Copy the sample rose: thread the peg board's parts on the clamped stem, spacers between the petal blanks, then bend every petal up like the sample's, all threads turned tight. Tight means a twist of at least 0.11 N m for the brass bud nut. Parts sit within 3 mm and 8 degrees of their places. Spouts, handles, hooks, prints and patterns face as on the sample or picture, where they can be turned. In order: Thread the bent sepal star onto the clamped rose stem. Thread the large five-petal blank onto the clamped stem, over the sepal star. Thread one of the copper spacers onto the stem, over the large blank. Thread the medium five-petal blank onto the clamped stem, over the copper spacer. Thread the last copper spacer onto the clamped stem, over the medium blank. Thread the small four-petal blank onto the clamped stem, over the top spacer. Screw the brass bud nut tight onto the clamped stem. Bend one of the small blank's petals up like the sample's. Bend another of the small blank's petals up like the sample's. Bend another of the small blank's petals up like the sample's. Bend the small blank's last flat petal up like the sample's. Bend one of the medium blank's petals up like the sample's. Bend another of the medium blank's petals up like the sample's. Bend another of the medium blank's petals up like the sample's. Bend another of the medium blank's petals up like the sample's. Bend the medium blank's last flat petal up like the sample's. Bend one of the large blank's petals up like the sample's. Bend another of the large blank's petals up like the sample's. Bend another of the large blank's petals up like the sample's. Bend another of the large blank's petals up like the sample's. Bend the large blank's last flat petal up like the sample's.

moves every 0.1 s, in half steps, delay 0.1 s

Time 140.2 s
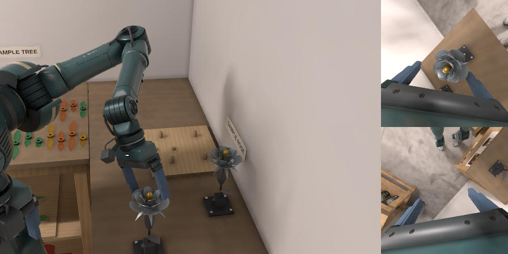C534 R430643360501600500547500588110e368600317 L481673433534589470434545561110e463614524

L493504512499534498500e482520534
L500508510500562500500e478528542
L506508508500578500500e480530535
L506508505500582500500
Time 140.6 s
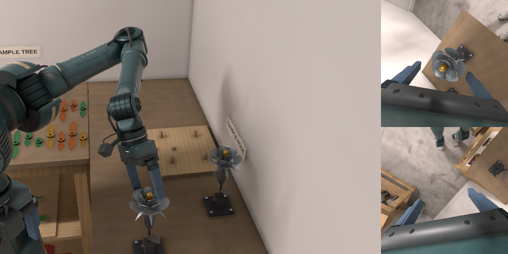C534 R430643359501600500547500588110e368600317 L480674434526589462452546575110e460617530

L506508505500584500500
L507508507500586500500e509524496
L505510507502582499500
L501514502502574499500
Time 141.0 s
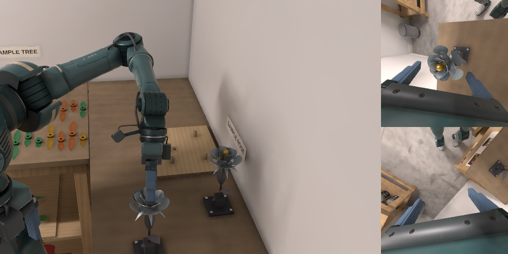C534 R430643359501600500547500588110e368600317 L482675436498589454505546588110e459623532

L499516496500548500500
L496516491500520500500
L494508487
L493496486
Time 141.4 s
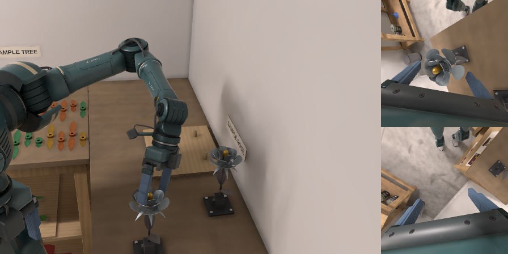C534 R430643359501600500547500588110e368600317 L482678435481589458536546581110e463624528

L494482487
L496474491
L494466487
L493468486
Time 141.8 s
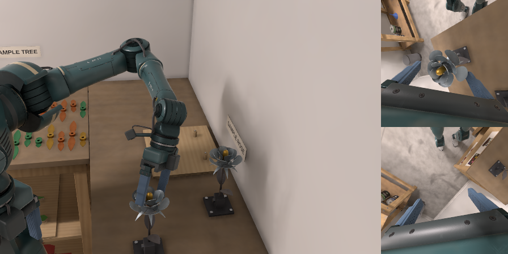C534 R430643360500600500547500588110e368600317 L481677434481589458536546581110e464623526

L494478487
hold
L497494492497500499500
hold
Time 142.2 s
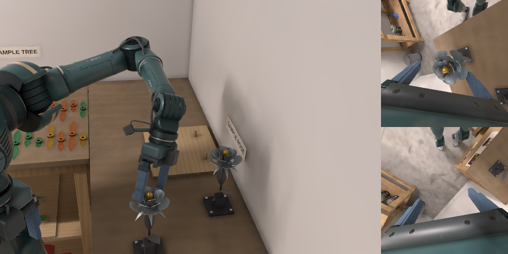C534 R430643360500600500547500588110e368600317 L481673433482589459536545581110e464622525

hold
L501494502499500498500
L505492511502500499500
L505478511515494494500e500474490
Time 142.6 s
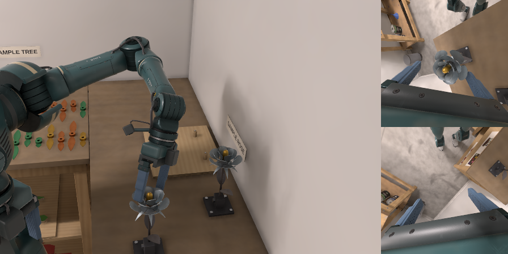C534 R430643360500600500547500588110e368600317 L481673433482589458537545581110e464622526

L503462505531486489500
L499446498545482484500
L497436495552482484500
L497444495543484485500
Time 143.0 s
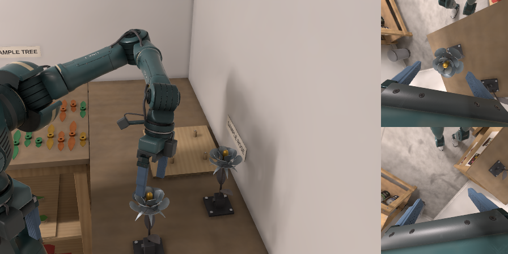C534 R430643360500600500547500588110e368600317 L481665434492597477532524592110e465613519

L498464497529490490500
L500482500514496495500e497472471
L500494500504498499500
hold
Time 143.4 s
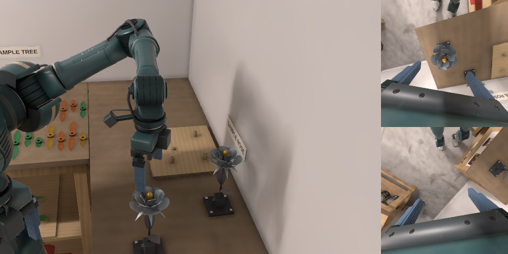C534 R430643359500600500547500588110e368600317 L481656433501600500525499597110e466602507

hold
hold
hold
hold
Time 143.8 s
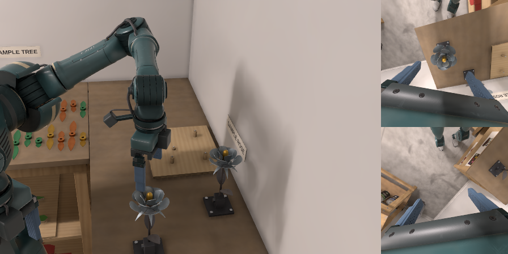C534 R430643359501600500547500588110e368600317 L481656433500600501525499597110e466602507

hold
hold
hold
hold
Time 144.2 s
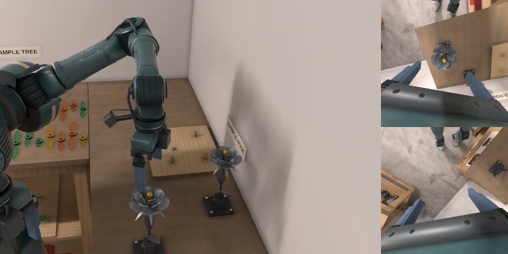C534 R430643359501600500547500588110e368600317 L481656433500600501525499597110e466602507

done
